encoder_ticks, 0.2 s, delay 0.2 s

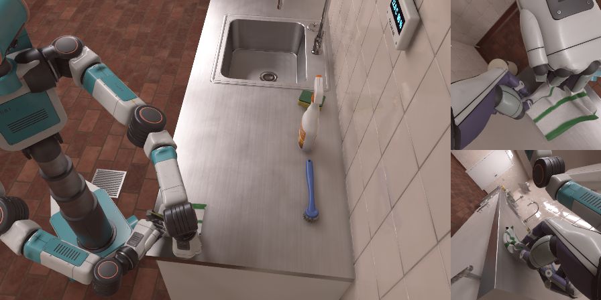R joints 68 1 -69 34 135 -78 -111, 551 143 37, -7 61 -79, -47 68 56, 0, tips 16 43 119, 24 57 122, 6 56 122, -8 28 65, -17 30 56. L joints 76 15 -66 40 62 -98 -24, 612 201 37, -50 50 -71, -50 50 71, 0, tips 16 -42 120, 24 -56 122, 6 -57 122, -8 -28 65, -17 -31 56. Torso joints 450. Camera 1073 -16 1052, -49 39 -78, 62 78 0
2816,2060,1260,2429,3579,1162,781,0,16,43,119,24,57,122,6,56,122,-8,28,65,-17,30,56,2918,2217,1301,2498,2749,933,1774,0,16,-42,120,24,-56,122,6,-57,122,-8,-28,65,-17,-31,56,450

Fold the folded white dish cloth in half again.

2816,2061,1262,2427,3579,1161,780,0,17,51,116,23,52,120,6,52,120,-8,29,64,-16,30,57,2919,2211,1301,2489,2748,935,1769,0,16,-53,116,23,-50,120,6,-52,119,-8,-28,64,-16,-31,58,450
